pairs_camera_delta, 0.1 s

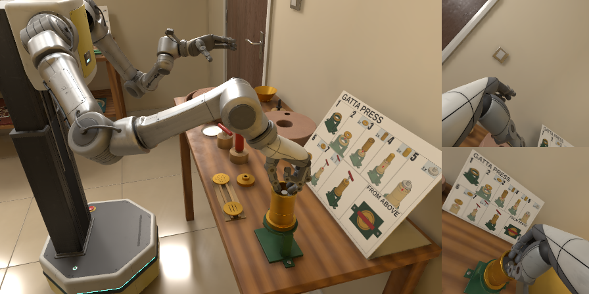R 146 89 733, 1 85 52, 100 -4 4, 12, tips 16 35 134, 26 64 135, 6 62 134, -11 45 64. L 2 -364 1205, 68 50 -54, -73 57 -39, 104, tips 9 10 133, 25 -112 135, 6 -113 135, -11 -113 131. Base. Camera 646, 0 -85 -52

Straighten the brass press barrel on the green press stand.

R: position x=+0 y=+0 z=+0 grip=+9 thumb thumb_x=+0 thumb_y=-2 thumb_z=+0 index index_x=+0 index_y=+4 index_z=+1 middle middle_x=+0 middle_y=+9 middle_z=+1 ring ring_x=+0 ring_y=-1 ring_z=+6 | L: position x=+0 y=+0 z=+0 | base forward=+0 left=+0 turn_left=+0.0
